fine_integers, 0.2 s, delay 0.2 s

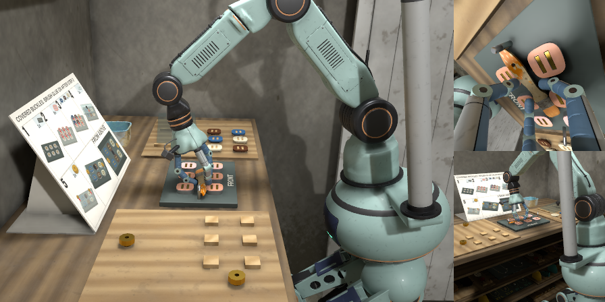R 390 57 39, -35 0 -94, 46 -87 -17, 37, tips 0 -27 147, 23 13 146, -23 13 147. Base. Camera 361 1170 539, -3 -93 -36, -100 2 3
38965,5721,3850,-29124,-7579,5294,3737,0,-2740,14665,2264,1318,14644,-2294,1318,14654,0,0,0

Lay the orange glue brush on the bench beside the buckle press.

38936,5722,3793,-29119,-7579,5312,2834,0,-2240,14665,1863,1117,14643,-1894,1118,14654,-1,0,0
